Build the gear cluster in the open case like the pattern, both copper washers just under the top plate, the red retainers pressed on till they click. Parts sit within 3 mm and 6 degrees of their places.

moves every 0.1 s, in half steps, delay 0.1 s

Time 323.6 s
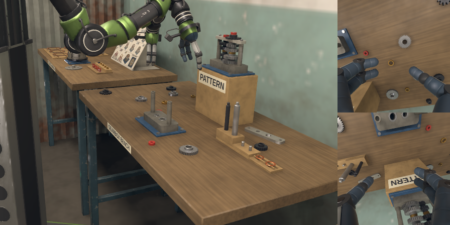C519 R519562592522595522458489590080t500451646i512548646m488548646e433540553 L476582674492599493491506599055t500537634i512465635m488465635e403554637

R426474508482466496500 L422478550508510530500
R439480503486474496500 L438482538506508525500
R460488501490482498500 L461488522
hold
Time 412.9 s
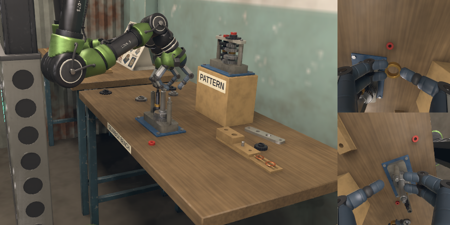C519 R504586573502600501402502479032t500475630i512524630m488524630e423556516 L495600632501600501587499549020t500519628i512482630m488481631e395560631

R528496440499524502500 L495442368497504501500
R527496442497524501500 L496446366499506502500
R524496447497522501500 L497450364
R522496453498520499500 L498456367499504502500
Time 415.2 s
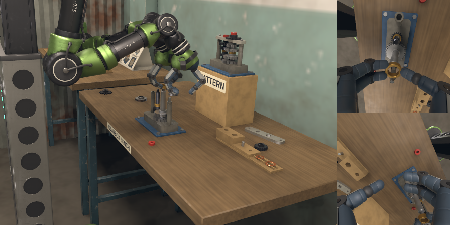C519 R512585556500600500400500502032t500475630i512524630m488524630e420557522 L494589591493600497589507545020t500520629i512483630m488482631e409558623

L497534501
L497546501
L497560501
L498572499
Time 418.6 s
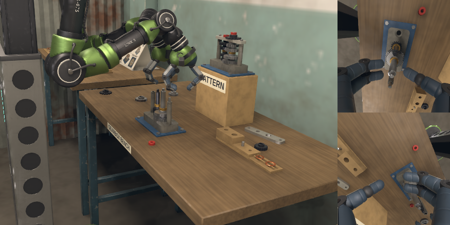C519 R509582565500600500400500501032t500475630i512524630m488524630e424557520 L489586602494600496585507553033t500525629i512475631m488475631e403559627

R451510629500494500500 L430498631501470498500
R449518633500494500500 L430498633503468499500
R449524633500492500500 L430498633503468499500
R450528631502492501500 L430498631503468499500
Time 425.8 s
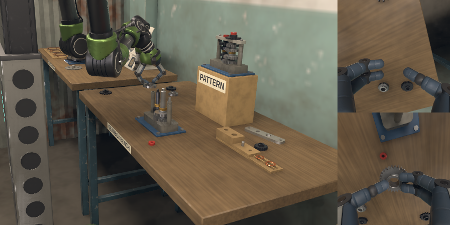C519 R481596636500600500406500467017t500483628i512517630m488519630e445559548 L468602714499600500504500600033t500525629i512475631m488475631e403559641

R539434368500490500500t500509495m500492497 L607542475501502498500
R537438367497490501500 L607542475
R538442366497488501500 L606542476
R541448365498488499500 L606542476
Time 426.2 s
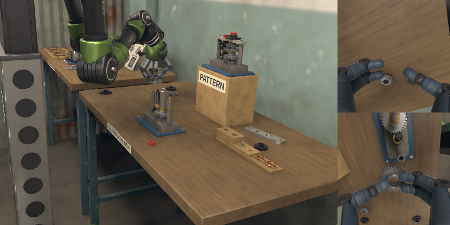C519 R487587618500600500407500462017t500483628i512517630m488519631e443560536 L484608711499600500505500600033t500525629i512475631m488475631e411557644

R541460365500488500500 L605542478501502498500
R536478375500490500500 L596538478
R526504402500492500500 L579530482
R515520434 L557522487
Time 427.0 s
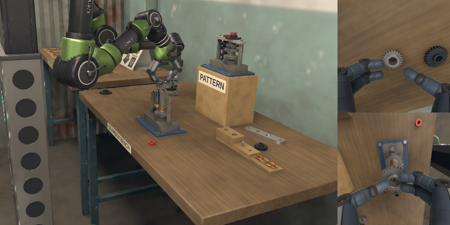C519 R495584591499600500411499455017t500483628i512517630m488519631e431558518 L506617707500600501505499600033t500525629i512475631m488475631e429551650

hold
hold
R499498497503500499500 L498502499
R497500497506500496500 L498506499
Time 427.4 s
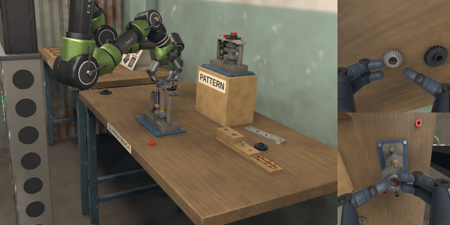C519 R495584591499600500411499455017t500483628i512517630m488519631e431558518 L506617707500600501506499600033t500525629i512475631m488475631e429551650

R497500497506500496500 L498512499
R495502496506500496500 L496514498
R497508497506500496500 L497518497
R497516497 L497518497
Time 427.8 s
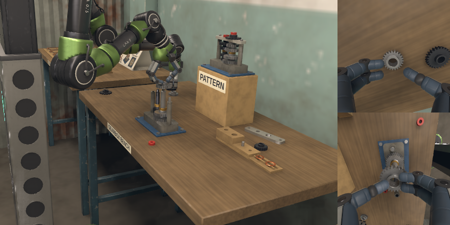C519 R495585590501600503411502455017t500483628i512517630m488519631e430558516 L506619707500600501506499600033t500525629i512475631m488475631e429551650

R498524499 L499520497
R498530499 L498520499
R498540499 L498518499
R498548499 L498516499
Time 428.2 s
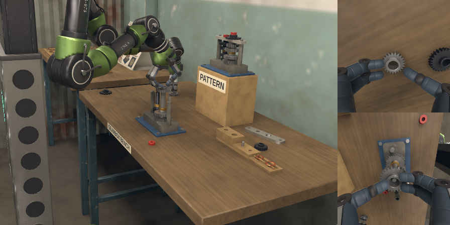C519 R495590591502600504411504455017t500483628i512517630m488519631e428557513 L506623706500600501506499600033t500525629i512475631m488475631e429551650

R498562499 L498512499
R496570498t500510494i500494498m500492496 L498510499
R497564497 L498508499
R497550497 L498506499
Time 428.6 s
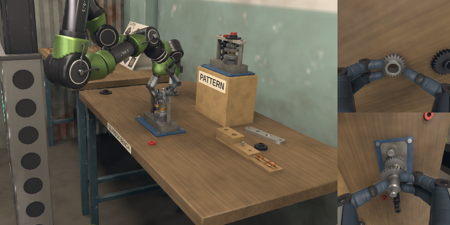C519 R495600590502600504411504455017t500483628i512517630m488519631e426556511 L506625706500600501506499600033t500525629i512475631m488475631e430550650

R498530499
R498514499 L498502499
hold
hold
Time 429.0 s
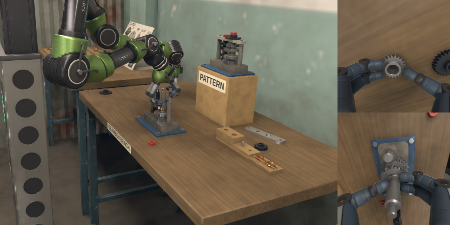C519 R495604590502600504411504455017t500484628i512517631m488519631e426556511 L506626707500600501505499600033t500525629i512475631m488475631e430550650

hold
Rt500507496i500495498m500494497 Lt500496501i500504500m500505500
R498496499t500503498i500498499m500498499 Li500505500
R498486499t500499500i500501500m500501500 Lt500495500i500505500m500505500
R498470499t500498500i500502500m500502500 Lt500495500i500505500m500505500
R498442499t500496500i500504500m500504500 Lt500495500i500505500m500505500
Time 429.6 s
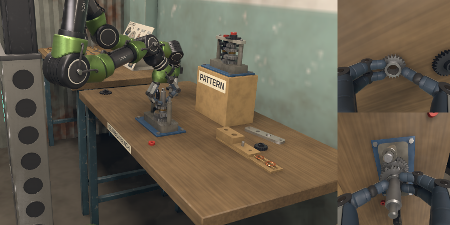C519 R495603590502600504411504455018t500483628i512517631m488520631e426556511 L506626707500600501506499600024t500521630i512480631m488480631e430550650

R498420499t500495500i500505500m500505500 Lt500499500i500501500m500501500
R498414499t500494501i500506500 Lt500496497i500503498m500503498
R498422499 Lt500492494i500505496m500506496
R498446499t500497501 Lt500489493i500508496m500508495
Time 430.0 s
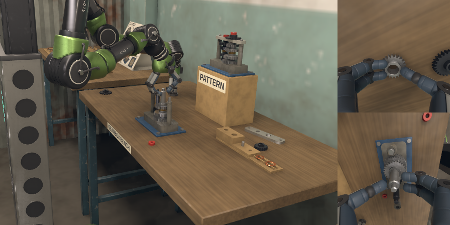C519 R495593590502600505411504455027t500478628i512522631m488524631e427556512 L506626706500600501505499600022t500520630i512481631m488481631e430550650

Lt500491495
hold
Lt500493497m500508496
hold
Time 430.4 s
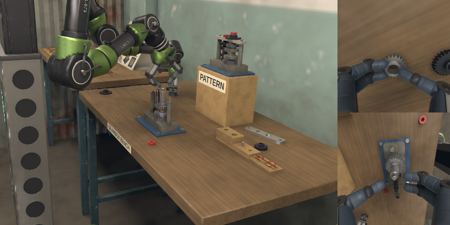C519 R495587590502600505411504455032t500476629i512524631m488525631e428557514 L506626707500600501505499600017t500516627i512481630m488482631e430550650

hold
R510486493500504500500t500491501i500508500m500508500 L496478489498502499500
R521476488500510500500 L496456476498506499500
R544476476500522500500 L494434446500514500500
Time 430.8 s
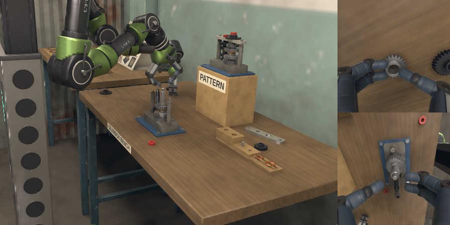C519 R496586590502600505410504456038t500472630i512527631m488528631e428557514 L506625706500600500506500600017t500517627i512482630m488482630e430551650

R564486466500532500500t500497500 L492424417500522500500
R582502456499540502500 L488424393500528500500
R591514452497544501500 L486430379500532500500
R595522452497546501500 L485436372500534500500
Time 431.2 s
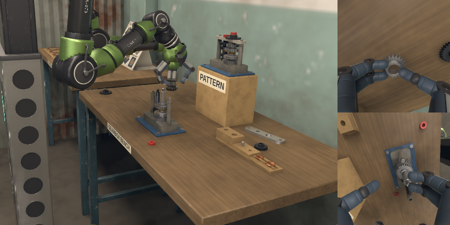C519 R506584585502600504404503472048t500467630i512532631m488532631e430558520 L505613693501600501518499598017t500517628i512482630m488482630e422554644

R598528451497546501500 L485440370500534500500
R598532451498546499500 L486444368498534499500
R598534451498546499500 L485448365497534501500
R598536451498546499500 L484450364497536501500t500491495m500506497
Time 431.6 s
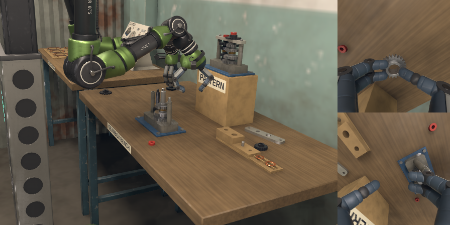C519 R524590576502600503400502501048t500467630i512532631m488533631e437560529 L502603669501600501538499592017t500517628i512482630m488482630e411558635

R598538451498548499500 L484450364497536501500
R598540451498548499500 L485452365500536500500
R598542451498548499500 L486454363500536500500
R600544451497546501500 L486456363498536499500
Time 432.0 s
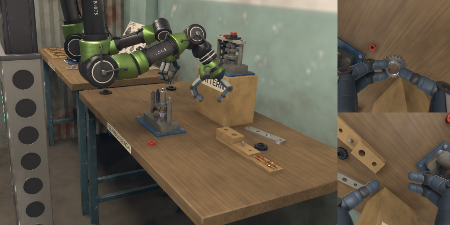C519 R538595569502600502403501524048t500467630i512532631m488533631e444560534 L500596650501600501554499584017t500517628i512482630m488482630e406559632

R600546451497546501500 L484458363497536501500
R598546451498546499500 L484458363497536501500
R598546451498546499500 L485460361497536501500
R598550451500548500500 L485460361499536502500
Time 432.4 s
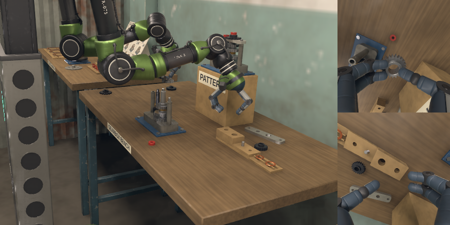C519 R555603561501600501412500548048t500467630i512532631m488533631e457559538 L498590628501600500570499572017t500517628i512482630m488482630e404559630

R597552452500548500500 L486464359499536502500
R597556452500546500500 L486468359498536499500
R593558453498544499500 L484474363498534499500
R576558460498536499500 L487488381498530499500
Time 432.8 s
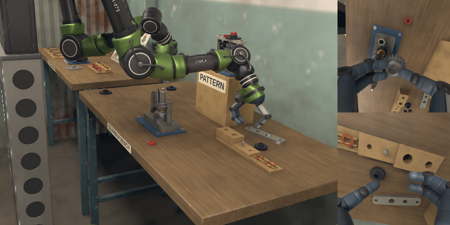C519 R571612554500600501428499569048t500467630i512532631m488533631e473554542 L496584606500600501583499556017t500517628i512482630m488482630e406559627

R556552471498528499500 L488500406497524501500
R530534483 L491506443
R512516492500508500500
hold
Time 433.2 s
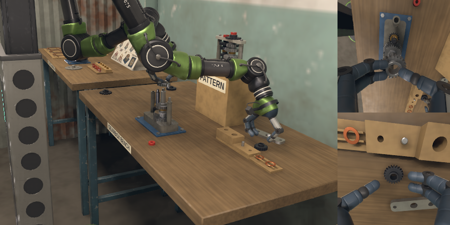C519 R580620549500600500439500579048t500467630i512532631m488533631e486548543 L495584592500600500589500546017t500517628i512482630m488482630e408558623

Lm500506498
R497498501
L498498499
R499500502 L498498499503502497500
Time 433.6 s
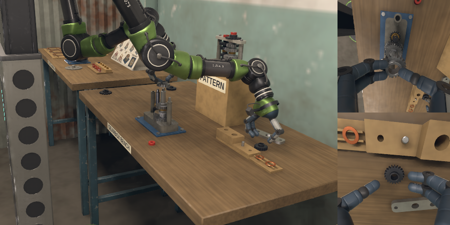C519 R580621549499600500440499580048t500467630i512532631m488533631e487548543 L494584591500600499589500545017t500517627i512482630m488482631e408558623

R499504502 L496498498508502493500
R497510501499500497500 L496502498510500489500
R497514501 L496506500510500489500
R497518503 L496512500
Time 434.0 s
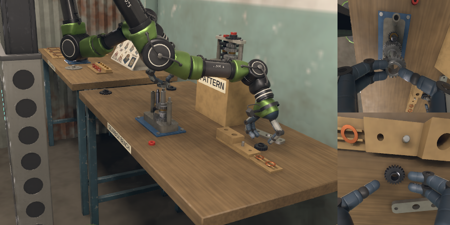C519 R581622549500600500440500580048t500467630i512532631m488533631e487548543 L495584591504600503589495545017t500517627i512482631m488482631e407559623

R497520501 L496520500504500495500
R497522501 L497526501
R497520501 L497532501
R497516501 L497540501
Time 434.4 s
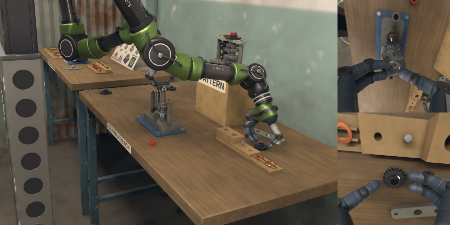C519 R580626549500600500440500580048t500467630i512532631m488533631e488547544 L494589591506600506589492545017t500517627i512482631m488482631e405559624

R497514501 L497552501
R497512501 L496556500
R497510501 L497552501
R497506501 L497538501
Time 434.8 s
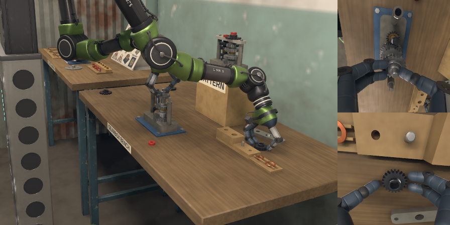C519 R580628549500600500440500580048t500467630i512532631m488533631e489547544 L494596591506600506589492545017t500517627i512482631m488482631e404559625

L497522501
hold
hold
Lt500491494m500506498
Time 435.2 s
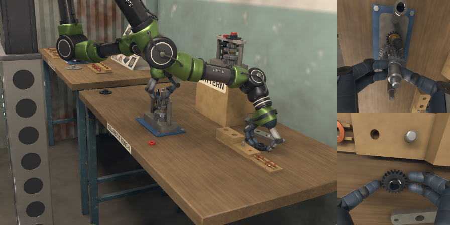C519 R581629549501600500440501580048t500467630i512532631m488533631e489546544 L494600591506600506589492545017t500517627i512482631m488482631e403559625

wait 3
L497498501
hold
hold
Rt500505500i500495500m500495500 Lt500495497i500503498m500503499
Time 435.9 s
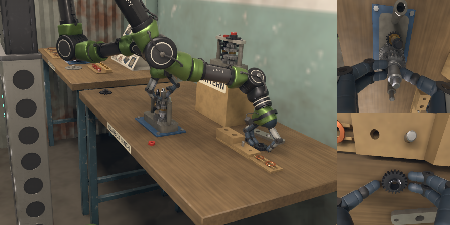C519 R581629549501600500440501580048t500467630i512532631m488533631e489546544 L494600591506600506589492545017t500517627i512482631m488482631e403559625

L497494501t500500501i500501500m500501500
Rt500505500 L497486501t500502500i500498500m500498500
Rt500505500i500495500m500494500 L497474501t500503500i500497500m500497500
Rt500505500i500495500m500494500 L497456501t500505500i500495500m500495500
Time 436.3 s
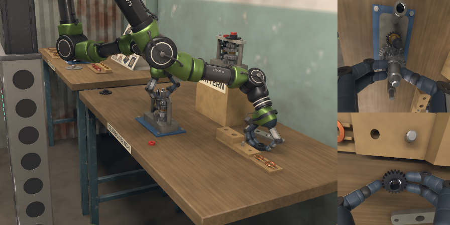C519 R581629549501600500440501580038t500472630i512527631m488527631e489546544 L494598591506600506589492545020t500518628i512481631m488481631e403559625

Rt500505500i500495500 L497442501t500506500i500495500m500495500
Rt500501500i500499500m500499500 L497436501t500505501
Rt500504498i500497498m500497498 L497442501
Rt500508496i500494497m500494497 L497460501t500502502
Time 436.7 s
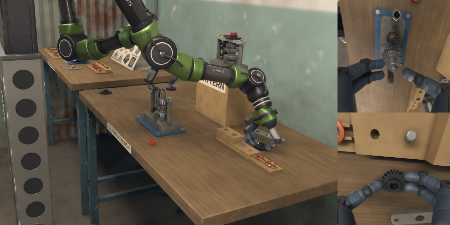C519 R581629549501600500440501580034t500473630i512525631m488525632e489546544 L494590591507600506589492545030t500524628i512476631m488476631e404559624

Rt500511494i500492496m500492496 L497478501
Lt500501501
Rt500511496i500492497m500492497
Rt500510496
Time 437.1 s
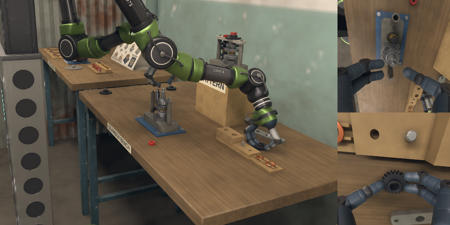C519 R580629549500600500440500580032t500475628i512525630m488524631e489546544 L494587591506600506589492545032t500525630i512476631m488476631e405559624

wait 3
R497498503
hold
hold
R494478504 L497488516t500508500i500492500m500492500
R492458507500496500500 L498478537500496500500t500509501i500491501m500491501
R481430522500488500500 L502478572499494502500
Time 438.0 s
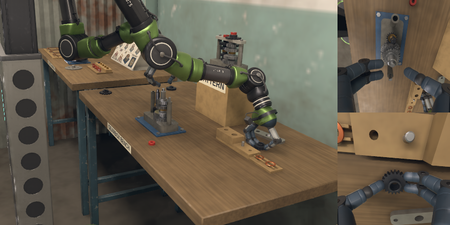C519 R580628549500600500440500580032t500475628i512525631m488524631e489547544 L494586592506600506589492545038t500528630i512473631m488473631e405559624

R470414537500480500500 L504488601499490502500t500504501i500496501
R452410551500472500500 L505504623499488502500
R441414561500466500500 L504516634497486501500
R432424566500460500500 L507524638498486499500
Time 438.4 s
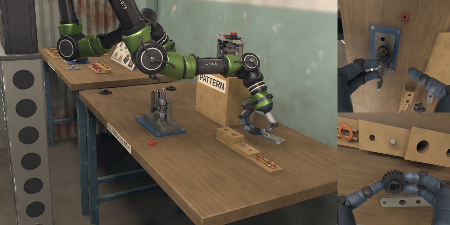C519 R574614556500600500429500571032t500475628i512525631m488524631e478552544 L496585610505600505586493550049t500534631i512467632m488467632e402559628

R428434566500458500500 L507528638500486500500
R421442565500458500500 L507532638500486500500
R420446564500458500500 L507534638499486502500
R416450562499458502500 L505536637499486502500
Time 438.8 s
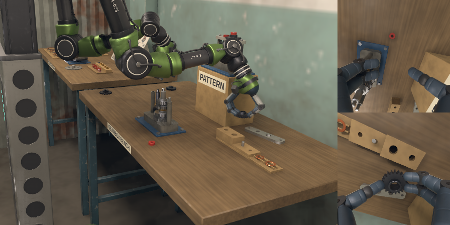C519 R564605566501600500416501555032t500475628i512525631m488524631e470555543 L497589630504600504582495556050t500534631i512467632m488467632e399560630

R412454561499458502500 L507534638500486500500
R409458559501458503500 L507536638500486500500
R408460556502458501500t500509497i500491496m500491496 L508536636500488500500
R406462556502458501500 L506538635500488500500
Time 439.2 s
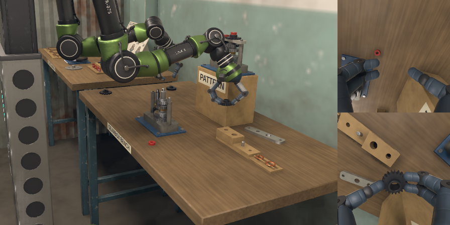C519 R550597576500600499406501534032t500475628i512525631m488524631e459558542 L499595652502600503578496563050t500534631i512467632m488467632e399560632

R402464554500458500500 L506540635500488500500
R400466553499458502500 L508540636500486500500
R397468551499458502500 L508540636500486500500
R395472550501458503500 L508540636500486500500
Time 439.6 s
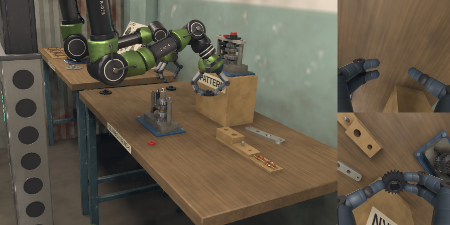C519 R534592585501600499401501511032t500475628i512525630m488524631e450559538 L500602674502600502573497568050t500534631i512467632m488467632e404559635

R391474549502458501500 L507540633500486500500
R390476546502458501500 L508540634500486500500
R387480544502458501500 L507540633500486500500
R386484542499460502500 L508540634500488500500
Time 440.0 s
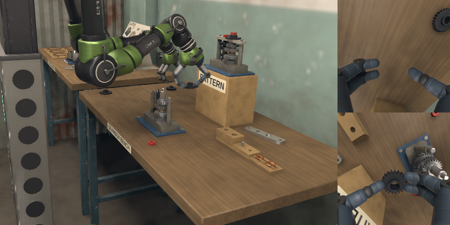C519 R517588593501600500401501487032t500475628i512525630m488524631e442560533 L501609696501600501568498573050t500534631i512467632m488467632e411558641

R384492541501460503500 L507540633500488500500
R386502537501462503500 L508540634500488500500
R390512533501464503500 L506540629500486500500
R412524523502472501500 L505534613500488500500
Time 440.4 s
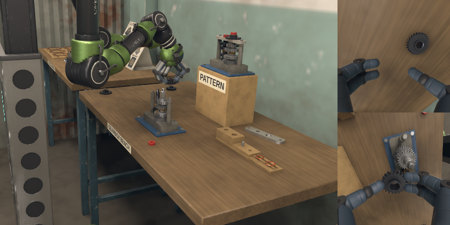C519 R497587600501600500407501463032t500475628i512525630m488524631e437559524 L503617721500600500562500579050t500534631i512467632m488467632e423552655

R438532515500480500500 L504526590500490500500
R466528506 L503514556
hold
hold
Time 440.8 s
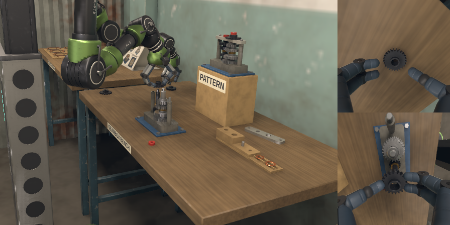C519 R489591602501600499411501455032t500475628i512525630m488524631e436559520 L504620732500600499558500581050t500534631i512467632m488467632e429547663

R496500498501500503500
L499498497
hold
hold
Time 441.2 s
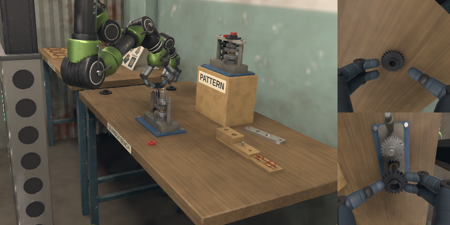C519 R489592602500600500411500455032t500475628i512525630m488524631e436559520 L504620733500600500558500581050t500534631i512467632m488467632e429547663

hold
R499500497
R502500496 L500498496
hold
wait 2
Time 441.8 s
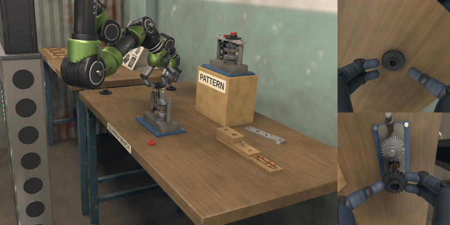C519 R489592602500600500411500455032t500475628i512525630m488524631e436559520 L504621732500600500558500581050t500534631i512467632m488467632e429547663

hold
R499500497 L498502499
R498502495498500504500 L498506499
R499506493 L496512498
R498512495498500504500 L496518498
R500520496 L496522498
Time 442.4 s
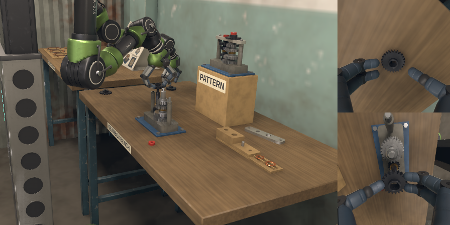C519 R489592602498600499411498455032t500475628i512525630m488524631e436559520 L504622732500600500558500581050t500534631i512467632m488467632e429547663

R499526497499500502500 L498522499
R499532497 L498522499
R498536499 L498520499
R498548499 L496518498
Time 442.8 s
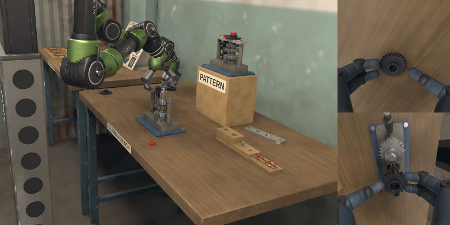C519 R489596602497600498411497455032t500475628i512525630m488524631e435559520 L504625733500600500558500581050t500534631i512467632m488467632e430546664

R499556497 L498512499
R499552497 L499510497
R499540497 L499508497
R498524499
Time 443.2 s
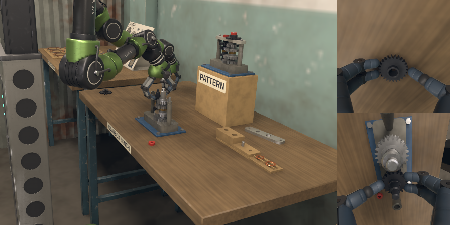C519 R489605602497600498411497455032t500475628i512525630m488524631e435559519 L504628733500600500558500581050t500534631i512467632m488467632e431545664

hold
Rt500508498 Lt500501501
hold
hold
